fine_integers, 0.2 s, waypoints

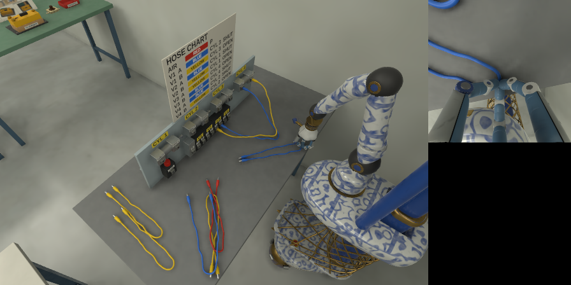R 313 -93 10, 0 1 -100, -70 -71 -1, 0, tips 0 -9 142, 6 3 142, -5 3 142. Base. Camera 183 803 1042, 38 -48 -79, -78 -62 0
31303,-9327,1014,-28982,11936,-34,0,0,-921,14211,556,336,14237,-509,299,14194,0,0,0

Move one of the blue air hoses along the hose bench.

31215,-9388,745,-29036,11975,62,1121,0,625,13358,-1524,-903,12561,1503,-901,12565,2,24,-1
